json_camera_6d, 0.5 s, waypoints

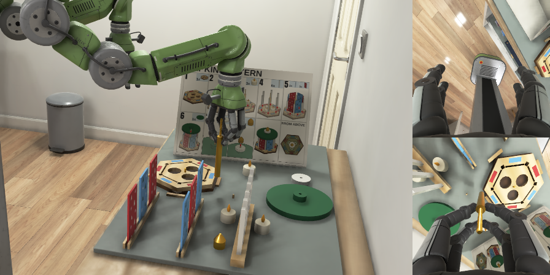R 50 1 1319, -6 93 37, -70 -30 64, 10, tips 18 -13 146, 18 13 145, -18 6 146, -18 -5 146. L -277 -190 1591, -7 93 37, 65 32 -68, 126, tips 18 74 147, 18 -74 147, -18 -74 147, -18 74 147. Base. Camera 657, 7 -93 -37
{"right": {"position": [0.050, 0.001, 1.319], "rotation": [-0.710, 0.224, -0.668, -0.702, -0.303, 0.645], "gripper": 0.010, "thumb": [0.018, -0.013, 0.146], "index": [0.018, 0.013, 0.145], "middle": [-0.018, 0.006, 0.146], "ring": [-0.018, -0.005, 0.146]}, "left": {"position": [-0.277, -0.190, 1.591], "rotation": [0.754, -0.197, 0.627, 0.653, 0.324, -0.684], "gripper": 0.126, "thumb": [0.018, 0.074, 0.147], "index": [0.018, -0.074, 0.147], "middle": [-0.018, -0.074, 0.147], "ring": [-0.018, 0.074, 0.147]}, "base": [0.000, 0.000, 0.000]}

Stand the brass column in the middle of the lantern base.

{"right": {"position": [-0.028, -0.027, 1.370], "rotation": [-0.436, 0.308, -0.846, -0.898, -0.215, 0.384], "gripper": 0.000, "thumb": [0.018, -0.001, 0.140], "index": [0.018, -0.006, 0.137], "middle": [-0.018, -0.013, 0.135], "ring": [-0.018, 0.015, 0.135]}, "left": {"position": [-0.278, -0.190, 1.591], "rotation": [0.754, -0.197, 0.627, 0.653, 0.323, -0.685], "gripper": 0.126, "thumb": [0.018, 0.074, 0.147], "index": [0.018, -0.074, 0.147], "middle": [-0.018, -0.074, 0.147], "ring": [-0.018, 0.074, 0.147]}, "base": [0.000, 0.000, 0.000]}
